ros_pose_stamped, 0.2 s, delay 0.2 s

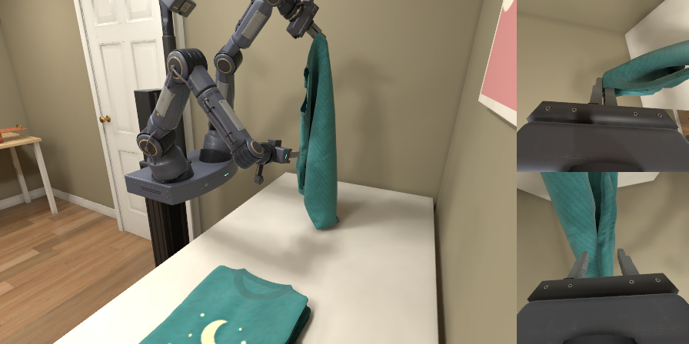R 517 -33 303, 15 97 -20, -99 15 2, 54. L 554 140 677, 50 65 -57, -31 -48 -82, 3. Base. Camera 897 -923 580, -46 82 -34, 87 49 -1
right_pose: {position: {x: 0.5172, y: -0.0328, z: 0.3032}, orientation: {x: -0.500, y: 0.592, z: 0.417, w: 0.475}}
right_gripper: {position: 0.0538}
left_pose: {position: {x: 0.5538, y: 0.1398, z: 0.6773}, orientation: {x: -0.846, y: 0.267, z: -0.161, w: 0.433}}
left_gripper: {position: 0.0026}
base: {forward: 0.0000, left: 0.0000, turn_left: 0.000}

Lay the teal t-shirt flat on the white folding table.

right_pose: {position: {x: 0.5358, y: -0.0074, z: 0.3054}, orientation: {x: -0.543, y: 0.520, z: 0.477, w: 0.456}}
right_gripper: {position: 0.0477}
left_pose: {position: {x: 0.5536, y: 0.1400, z: 0.6776}, orientation: {x: -0.846, y: 0.266, z: -0.161, w: 0.433}}
left_gripper: {position: 0.0000}
base: {forward: -0.0001, left: -0.0001, turn_left: 0.000}
